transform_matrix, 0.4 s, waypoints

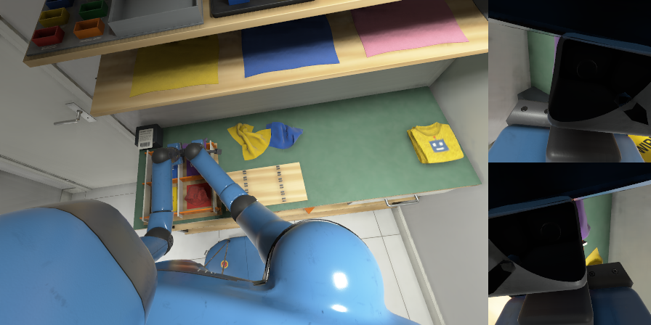R 618 107 83, 49 11 -86, 87 0 49, 6. L 618 193 83, 50 -10 -86, -87 0 -50, 6. Base. Camera 111 -157 1044, 39 6 -92, -10 -99 -11
right matrix: -0.052 0.869 0.492 0.618 0.994 -0.001 0.106 0.107 0.092 0.495 -0.864 0.083; gripper: 0.006
left matrix: -0.047 -0.868 0.495 0.618 -0.995 -0.003 -0.098 0.193 0.087 -0.497 -0.863 0.083; gripper: 0.006
base: 0.000 0.000 0.000

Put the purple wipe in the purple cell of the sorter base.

right matrix: -0.051 0.873 0.484 0.579 0.994 0.000 0.105 0.106 0.092 0.487 -0.869 0.052; gripper: 0.003
left matrix: -0.045 -0.874 0.484 0.578 -0.995 -0.004 -0.099 0.194 0.089 -0.486 -0.870 0.052; gripper: 0.003
